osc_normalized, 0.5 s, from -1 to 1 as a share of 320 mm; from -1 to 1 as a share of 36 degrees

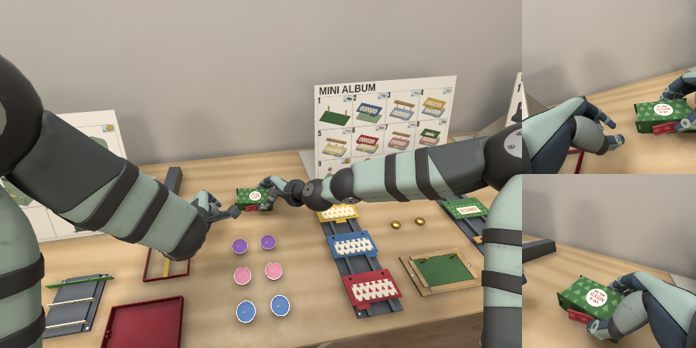R 521 2 26, -3 63 -78, 100 5 1, 49, tips 12 8 104, 18 69 105, 3 69 105, -11 69 102. L 461 103 60, 36 -39 -85, -85 -52 -12, 6, tips 13 -26 105, 13 -52 105, 6 -37 62, -8 -34 55. Base. Head 0 46. Camera 134 -1 525, 69 0 -72, 0 -100 0

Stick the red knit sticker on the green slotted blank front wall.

[0.000, 0.000, 0.000, 0.000, 0.000, 0.000, 0.16, -0.001, -0.019, 0.002, 0.001, 0.011, 0.001, 0.000, 0.004, 0.003, 0.000, 0.000, 0.000, 0.000, 0.014, 0.009, 0.037, 0.001, -0.002, 0.86, 0.000, 0.000, 0.000, 0.000, 0.000, 0.000, 0.000, 0.000, 0.000, 0.000, 0.000, 0.000, 0.000, 0.000, 0.000, 0.000, 0.000]
